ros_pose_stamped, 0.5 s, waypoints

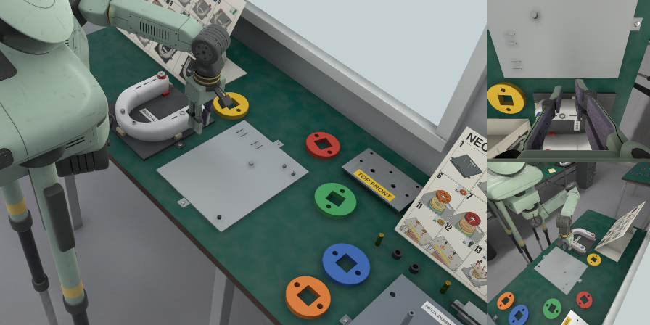R 559 11 98, -1 7 -100, -100 -6 0, 21. Base. Camera -116 -821 1093, 49 48 -73, 77 -63 10
pose: {position: {x: 0.5585, y: 0.0112, z: 0.0976}, orientation: {x: -0.729, y: 0.684, z: 0.027, w: 0.022}}
gripper: {position: 0.0211}
base: {forward: 0.0000, left: 0.0000, turn_left: 0.000}

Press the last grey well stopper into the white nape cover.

pose: {position: {x: 0.6311, y: -0.1059, z: 0.0647}, orientation: {x: -0.729, y: 0.684, z: 0.003, w: 0.002}}
base: {forward: -0.0003, left: 0.0003, turn_left: 0.000}
